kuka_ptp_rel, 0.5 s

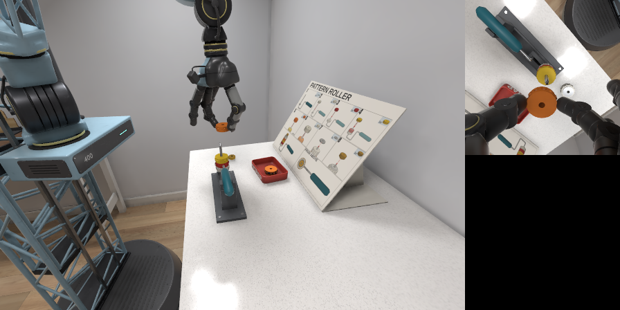R joints 40 16 46 120 -16 50 -129, 579 2 206, 1 0 -100, -81 59 -1, 39, tips 0 -33 176, 30 94 176, 0 29 178, -30 96 176. Torso joints 545. Base. Camera 649 -580 404, -7 88 -47, 100 5 -6

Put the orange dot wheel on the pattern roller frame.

PTP_REL {A1 0.06, A2 -0.58, A3 0.35, A4 0.64, A5 0.61, A6 -0.15, A7 0.01}
GRIP(24.2)
